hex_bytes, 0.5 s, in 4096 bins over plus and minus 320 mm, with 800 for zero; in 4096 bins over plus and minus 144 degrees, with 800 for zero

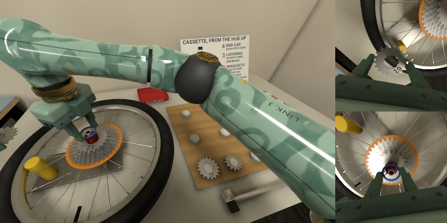R -229 277 219, -1 100 -1, 27 1 96, 43. L -421 249 174, -1 100 0, 81 1 -59, 79. Base. Head -14 43. Camera 443, 0 68 73, 100 0 0

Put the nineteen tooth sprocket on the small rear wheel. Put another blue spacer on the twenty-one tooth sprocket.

8037FE82F800800800B3B8008008008008008005D8800800800800800
